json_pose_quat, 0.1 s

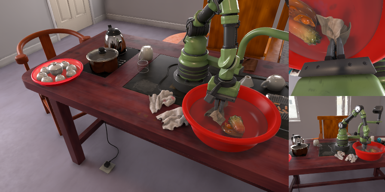R 173 228 83, 0 0 -100, 23 -97 0, 4. Camera 784 471 593, -56 -57 -60, -69 72 -4
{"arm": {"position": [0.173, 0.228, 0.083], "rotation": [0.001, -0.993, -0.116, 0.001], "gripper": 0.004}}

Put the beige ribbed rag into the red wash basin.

{"arm": {"position": [0.173, 0.227, 0.080], "rotation": [0.000, -0.993, -0.116, 0.001], "gripper": 0.000}}
